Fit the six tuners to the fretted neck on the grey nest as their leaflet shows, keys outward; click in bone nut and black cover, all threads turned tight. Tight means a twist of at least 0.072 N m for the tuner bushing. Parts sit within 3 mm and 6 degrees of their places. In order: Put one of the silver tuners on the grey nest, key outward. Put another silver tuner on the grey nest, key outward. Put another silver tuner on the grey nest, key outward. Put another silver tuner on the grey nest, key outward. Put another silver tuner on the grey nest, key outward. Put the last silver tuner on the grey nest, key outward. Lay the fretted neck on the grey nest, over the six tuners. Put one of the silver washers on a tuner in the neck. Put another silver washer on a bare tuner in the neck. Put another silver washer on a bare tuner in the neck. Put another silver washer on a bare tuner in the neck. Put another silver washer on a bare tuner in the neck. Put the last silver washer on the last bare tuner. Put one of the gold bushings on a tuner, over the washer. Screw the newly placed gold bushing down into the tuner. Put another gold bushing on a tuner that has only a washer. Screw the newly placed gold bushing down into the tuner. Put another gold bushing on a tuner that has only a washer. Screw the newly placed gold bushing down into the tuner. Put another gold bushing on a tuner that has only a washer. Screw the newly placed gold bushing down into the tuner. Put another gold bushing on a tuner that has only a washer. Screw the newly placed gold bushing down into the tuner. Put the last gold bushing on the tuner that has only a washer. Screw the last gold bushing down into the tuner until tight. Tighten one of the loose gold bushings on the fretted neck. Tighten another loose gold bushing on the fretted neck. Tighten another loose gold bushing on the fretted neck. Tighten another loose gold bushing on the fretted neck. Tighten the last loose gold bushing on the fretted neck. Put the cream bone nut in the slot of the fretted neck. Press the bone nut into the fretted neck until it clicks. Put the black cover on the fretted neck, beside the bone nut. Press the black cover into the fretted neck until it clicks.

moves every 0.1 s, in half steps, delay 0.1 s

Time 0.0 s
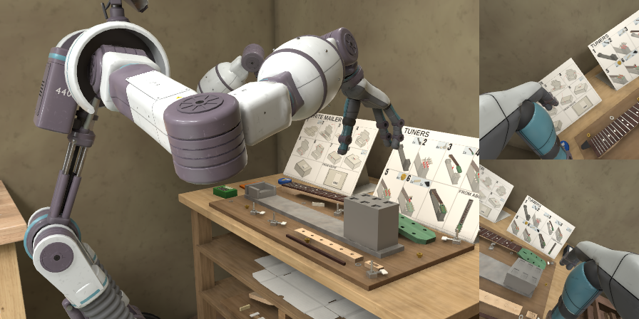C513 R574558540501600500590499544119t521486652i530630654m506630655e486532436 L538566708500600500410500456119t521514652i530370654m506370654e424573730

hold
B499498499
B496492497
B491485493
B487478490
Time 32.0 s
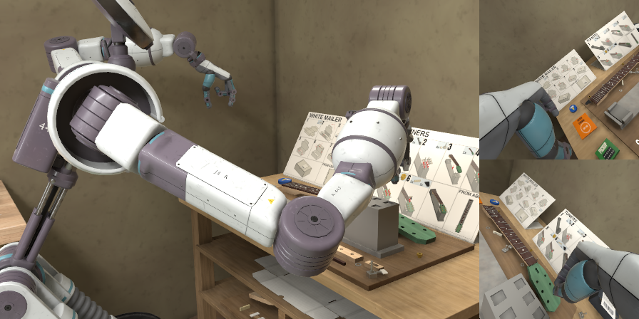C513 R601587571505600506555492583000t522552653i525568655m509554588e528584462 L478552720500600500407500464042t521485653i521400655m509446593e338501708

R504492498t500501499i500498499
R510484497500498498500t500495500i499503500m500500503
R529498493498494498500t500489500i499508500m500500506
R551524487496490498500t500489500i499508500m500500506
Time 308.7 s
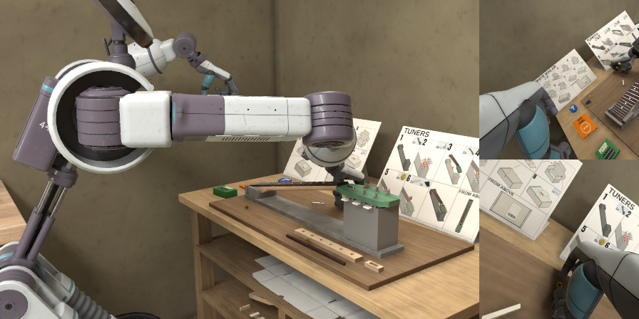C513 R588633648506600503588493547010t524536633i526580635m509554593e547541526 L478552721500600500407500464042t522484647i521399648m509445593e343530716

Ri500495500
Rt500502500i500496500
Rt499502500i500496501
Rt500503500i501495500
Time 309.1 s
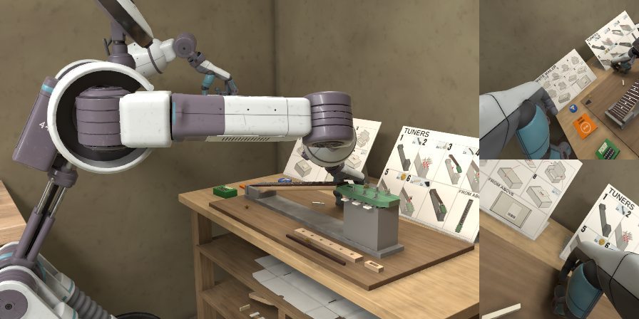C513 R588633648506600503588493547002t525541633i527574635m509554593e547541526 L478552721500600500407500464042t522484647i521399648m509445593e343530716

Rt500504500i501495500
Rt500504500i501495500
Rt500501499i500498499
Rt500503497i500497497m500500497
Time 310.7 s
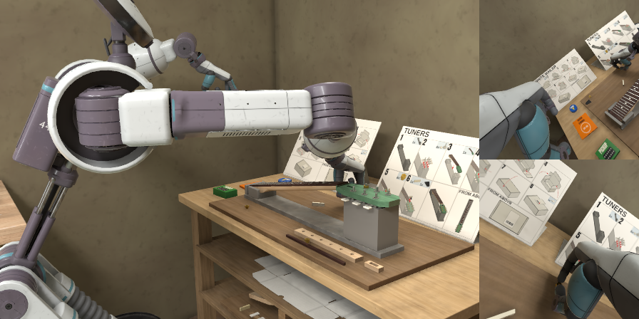C513 R588624648506600503588493548000t524543634i527570636m509555581e548535525 L478553721500600500407500464042t522484647i521399648m509445593e343530716

R494410459500476502500e504442430
R492426435500468502500e503450404
R488442417500462502500e500464390
R485460404500460502500e495476381
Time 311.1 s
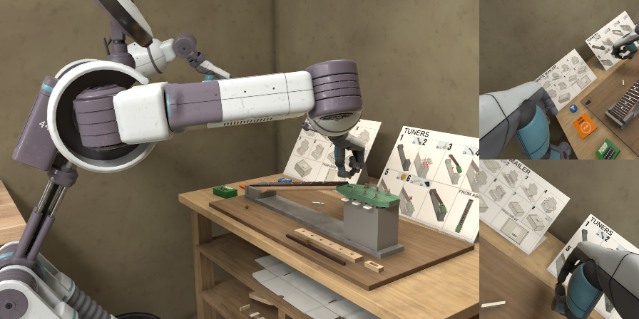C513 R587605641506600505578492562000t524543634i527570636m509555581e548522511 L478553721500600500407500464042t522484647i521399648m509445593e343529716

R485468402500460502500e487474378
R485472400500460502500
R483474400500460504500
R483476398500458504500
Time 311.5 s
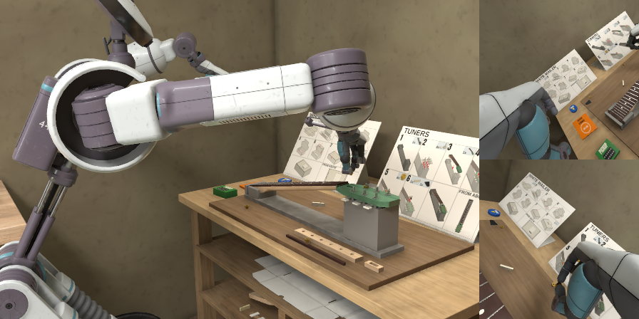C513 R583597621506600506557492582000t524543634i527570636m509555581e546517486 L478552721500600500407500464042t522484647i521399648m509445593e342529716

R485474398500458504500
R485474400500460504500e467508403 Le502502500
R483474400500460504500e466516409
R483474402500458504500e466528415
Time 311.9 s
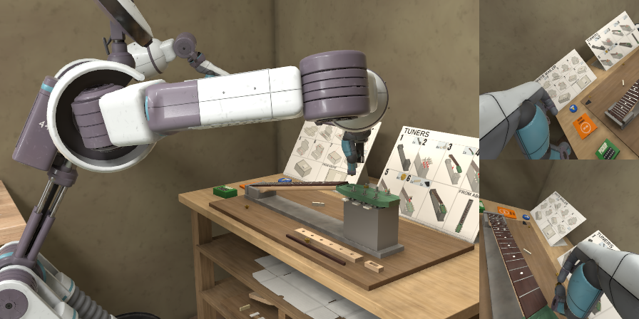C513 R579591599503600507531492595000t524543634i527570636m509555581e540518464 L478552721500600500407500464042t522484647i521399648m509445593e342529716

R485476404500460504500e467532425
R487486419500464502500e471526441
R490500435500470504500
R495520463498480504500
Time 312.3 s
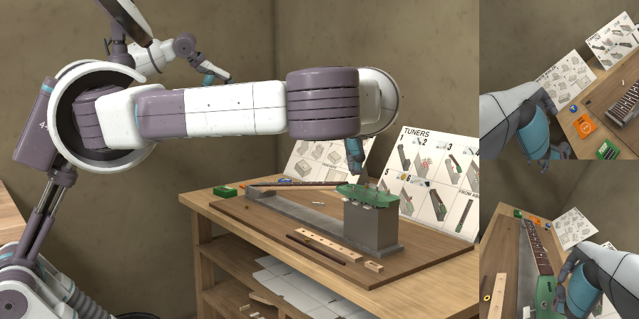C513 R576586580502600508503492600000t524543634i527570636m509555581e532523447 L478552721500600500407500464042t522484647i521399648m509445593e343529716

R499532488498488502500
R500526500498494502500
hold
R500500500
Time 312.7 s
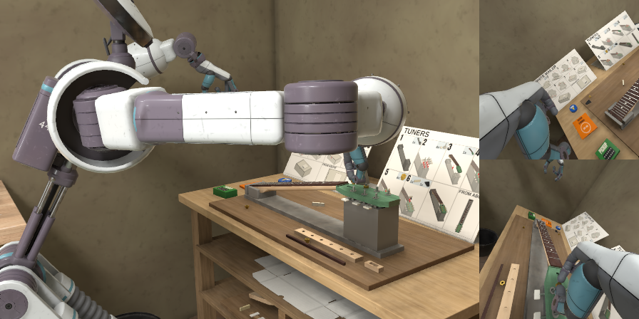C513 R575591575500600507493493599000t524543634i527570636m509555581e531527445 L478553721500600500407500464042t522484647i521399648m509445593e343529716

hold
hold
hold
R500502500
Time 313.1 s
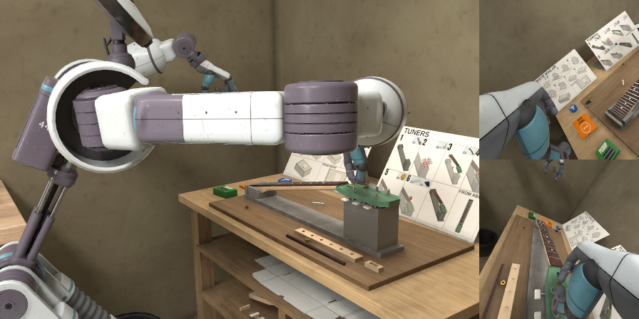C513 R575591575499600507493493599000t524543634i527570636m509555581e532527445 L478552721500600500407500464042t522484647i521399648m509445593e343529716

R500504498
R500504498
R500504498
R500506500
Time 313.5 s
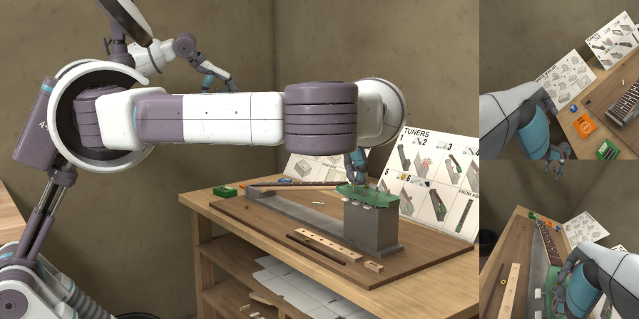C513 R575592575499600507493493599000t524543634i527570636m509555581e532528445 L478552721500600500407500464042t522484647i521399648m509445593e343529716

R500508500
hold
hold
hold
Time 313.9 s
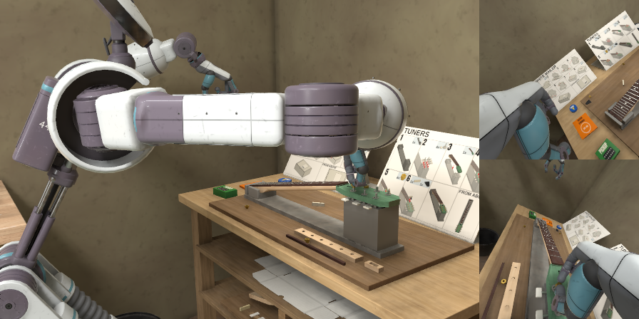C513 R575593575499600507493493599000t524543634i527570636m509555581e532528445 L478552721500600500407500464042t522484647i521399648m509445593e343529716

R500506500t501506497i501494496m500500499
R500512500t501507497i501493496m500501498
R500512500
R500510500
R500508500m500500499
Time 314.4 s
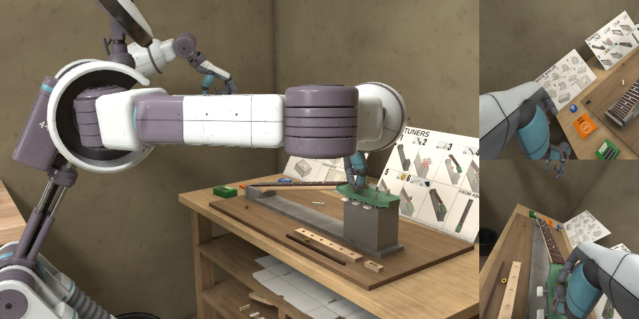C513 R575595575499600507493493599000t524543634i527570636m509556580e532529445 L478552721500600500407500464042t522484647i521399648m509445593e343529716

R500506500500504500500
R500506498500522500500e493484489
R500506496500544500500
R500504496500556500500
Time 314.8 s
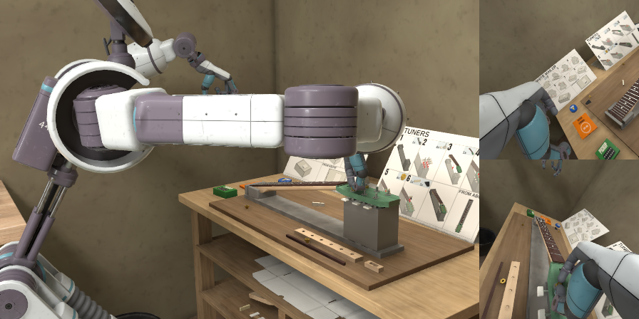C513 R575595575500600507499493600000t524543634i527570636m509556579e531528445 L478552721500600500407500464042t522484647i521399648m509445593e343530716

R500504496500556498500
R498504498500554498500
R498504498500554498500
R498504498500556500500
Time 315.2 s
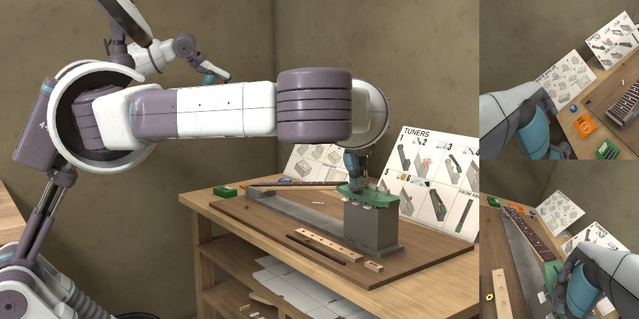C513 R575595574502600507538493592000t524543634i527570636m509556579e528522441 L478552721500600500407500464042t522484647i521399648m509445593e343530716

R498504498500560500500
R498504498498564498500
R498504498498568496500
R498504500498580498500e530502547
